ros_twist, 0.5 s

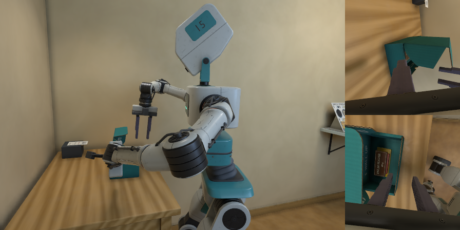R 374 -113 181, 9 2 -100, -97 -23 -9, 48. L 450 100 114, 20 -86 -47, 11 -46 88, 0. Base. Camera 211 947 468, 0 -99 -16, -100 -1 2

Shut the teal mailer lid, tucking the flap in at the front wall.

right_twist: {linear: {x: 0.144, y: 0.034, z: 0.123}, angular: {x: -0.05, y: 0.23, z: 0.00}}
right_gripper: {position: 0.048}
left_twist: {linear: {x: 0.001, y: 0.000, z: 0.000}, angular: {x: 0.00, y: 0.00, z: 0.00}}
left_gripper: {position: 0.000}
cmd_vel: {linear: {x: 0.000, y: 0.000}, angular: {z: 0.000}}
